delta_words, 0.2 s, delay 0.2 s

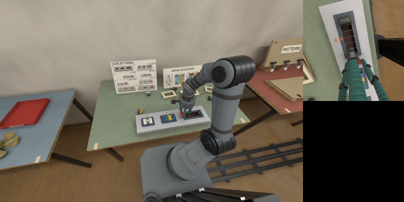R 257 670 416, 16 99 3, 63 -8 -77, 53. Base. Camera 761, 0 78 63, 100 0 0

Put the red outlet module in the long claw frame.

R right 20 away 4 tipaway 1 tipright 9 close 2 B500500500
